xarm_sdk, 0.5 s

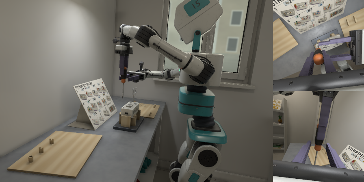R 483 2 320, 30 95 -6, 95 -30 1, 55. L 490 18 357, 0 -1 -100, -31 -95 1, 29. Base. Camera 167 1175 486, 19 -96 -20, -98 -21 6
right.set_servo_cartesian([482.6, 1.5, 319.9, 172.5, -86.7, 80.1])
right.set_gripper_position(365)
left.set_servo_cartesian([489.7, 17.6, 357.0, 179.6, -0.2, -17.9])
left.set_gripper_position(192)
base.move(0.0, 0.0, 0.0)

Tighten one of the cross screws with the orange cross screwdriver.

right.set_servo_cartesian([464.7, -88.7, 324.3, 174.0, -86.6, 78.4])
left.set_servo_cartesian([489.4, 17.3, 357.5, 179.7, -0.3, -17.9])
left.set_gripper_position(3)
